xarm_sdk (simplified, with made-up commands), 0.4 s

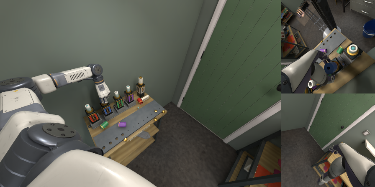R 427 -456 392, 0 0 -100, 100 0 0, 96, tips 15 -12 123, 21 106 124, 4 106 125, -13 107 122, -28 104 102. L 401 549 230, 16 34 -93, 42 83 38, 48, tips 15 -15 124, 24 -78 126, 6 -78 125, -10 -40 64, -21 -38 57. Base. Head 32 44. Camera 120 43 765, 61 38 -69, 53 -85 0
right.set_servo_cartesian([427.4, -455.9, 391.7, -180.0, 0.0, 90.0])
right.set_gripper_position(850)
right.move_thumb(14.9, -12.0, 123.1)
right.move_index(21.1, 105.6, 124.2)
right.move_middle(3.9, 106.3, 125.3)
right.move_ring(-12.5, 106.7, 121.6)
right.move_little(-28.1, 104.4, 102.2)
left.set_servo_cartesian([400.8, 548.6, 230.2, 157.9, -0.3, 153.5])
left.set_gripper_position(424)
left.move_thumb(15.1, -15.1, 124.4)
left.move_index(23.7, -78.1, 125.6)
left.move_middle(6.1, -77.8, 125.3)
left.move_ring(-9.7, -40.0, 63.7)
left.move_little(-21.1, -38.4, 56.8)
base.move(0.0, 0.0, 0.0)
head.move(32.0, 44.0)

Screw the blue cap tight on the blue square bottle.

right.set_servo_cartesian([427.2, -455.9, 391.7, -180.0, 0.0, 90.0])
left.set_servo_cartesian([402.2, 550.4, 230.8, 158.1, -0.1, 206.5])
left.set_gripper_position(425)
left.move_thumb(14.9, -15.3, 124.4)
left.move_index(23.7, -77.8, 125.8)
left.move_middle(6.0, -77.6, 125.2)
left.move_ring(-9.7, -39.9, 65.7)
left.move_little(-21.1, -39.1, 58.8)
base.move(0.0, 0.1, 0.0)
